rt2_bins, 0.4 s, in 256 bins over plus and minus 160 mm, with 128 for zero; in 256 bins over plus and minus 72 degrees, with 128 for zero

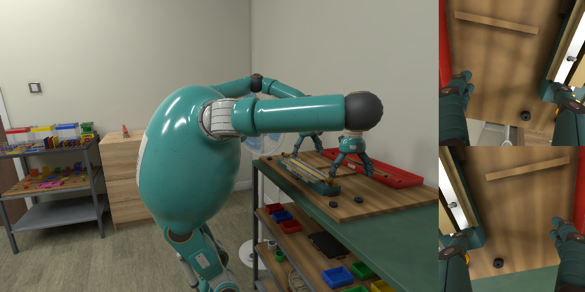R 516 -218 907, 4 0 -100, 99 -15 4, 126, tips 0 -73 145, 12 72 147, -12 71 146. L 521 55 907, 4 1 -100, -99 -12 -5, 126, tips 0 73 145, 12 -72 147, -12 -72 147. Base. Camera -149 -908 1280, 24 93 -28, 96 -26 -4

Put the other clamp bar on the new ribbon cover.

0 128 120 143 128 128 128 61 128 140 128 128 114 128 128 113 128 128 137 143 128 128 135 58 128 116 128 128 142 128 128 143 128 128 128 128
